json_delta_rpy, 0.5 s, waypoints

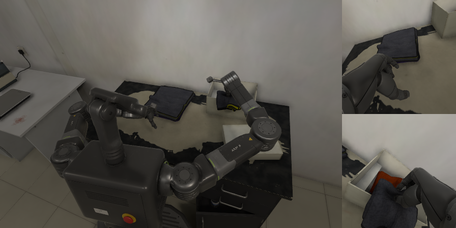R 693 -356 153, 14 -3 -99, 98 -14 14, 2, tips 11 31 125, 18 53 126, 7 45 63, -10 43 56, -22 42 51. L 466 17 113, 5 -31 -95, -99 -16 0, 47, tips 15 -5 125, 15 -90 125, 6 -43 74, -10 -40 66, -22 -39 60. Base. Camera -209 -303 870, 68 23 -70, 22 -97 -10

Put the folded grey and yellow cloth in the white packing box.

{"right": {"position": {"x": 79.9, "y": -13.8, "z": -56.9}, "rotation": {"roll": -0.4, "pitch": -2.6, "yaw": -0.1}, "grip": 0.00, "thumb": {"thumb_x": 4.7, "thumb_y": 14.0, "thumb_z": -4.0}, "index": {"index_x": 1.0, "index_y": -13.8, "index_z": -5.1}, "middle": {"middle_x": 0.0, "middle_y": -0.2, "middle_z": 0.6}, "ring": {"ring_x": 0.3, "ring_y": -0.3, "ring_z": 0.2}, "little": {"little_x": 0.4, "little_y": 0.0, "little_z": 0.1}}, "left": {"thumb": {"thumb_x": 0.0, "thumb_y": -0.1, "thumb_z": 0.0}, "index": {"index_x": 0.0, "index_y": -0.4, "index_z": 0.0}, "middle": {"middle_x": 0.0, "middle_y": 0.0, "middle_z": 0.1}, "ring": {"ring_x": -0.1, "ring_y": 0.1, "ring_z": 0.0}, "little": {"little_x": 0.8, "little_y": -0.3, "little_z": -0.7}}}
